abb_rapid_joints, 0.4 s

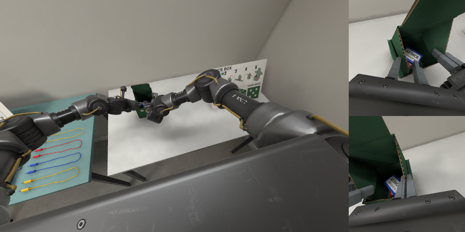R joints 71 2 -117 76 -27 -71 145, 659 -21 135, 88 -4 -47, -5 -100 -1, 2. L joints 66 27 -92 85 -26 -29 90, 661 84 147, 58 -39 -71, -56 -83 0, 31. Torso joints 933. Base. Camera 118 -18 756, 53 -14 -84, -26 -97 0
T_ROB_R: MoveAbsJ [71.2,2.0,-117.5,76.4,-26.6,-70.6,144.7], vmax, fine, tool0;
T_ROB_R: g_MoveTo 2.3;
T_ROB_L: MoveAbsJ [65.6,27.1,-92.2,85.3,-25.6,-29.5,89.8], vmax, fine, tool0;
T_ROB_L: g_MoveTo 30.6;
Set_torso [932.9];
Set_base [0.0,0.0,0.0];

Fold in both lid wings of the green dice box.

T_ROB_R: MoveAbsJ [71.3,2.0,-117.6,76.7,-26.5,-70.5,144.8], vmax, fine, tool0;
T_ROB_R: g_MoveTo 0.2;
T_ROB_L: MoveAbsJ [66.3,30.6,-91.4,90.2,-26.5,-29.6,90.1], vmax, fine, tool0;
T_ROB_L: g_MoveTo 0.0;
Set_base [-0.1,0.0,0.0];
